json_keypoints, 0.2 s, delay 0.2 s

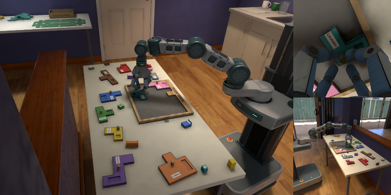R 644 -369 55, 0 0 -100, 9 -100 0, 29, tips 0 -23 157, 22 0 157, 0 25 157, -25 0 157. Base. Camera 1124 623 729, -39 -74 -56, -89 45 3
{"arm": {"points": [644.4, -368.8, 175.1, 642.2, -344.5, 55.1, 646.7, -393.2, 55.1], "thumb": [0.0, -23.1, 156.9], "index": [22.4, 0.0, 157.0], "middle": [0.0, 24.9, 157.1], "ring": [-25.2, 0.0, 157.1]}, "base": [0.0, 0.0, 0.000]}

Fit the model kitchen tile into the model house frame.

{"arm": {"points": [596.6, -357.6, 229.9, 600.6, -329.7, 109.9, 593.0, -385.9, 110.0], "thumb": [0.0, -27.8, 156.9], "index": [28.2, 0.0, 157.3], "middle": [0.0, 28.6, 157.0], "ring": [-28.5, 0.0, 157.0]}}
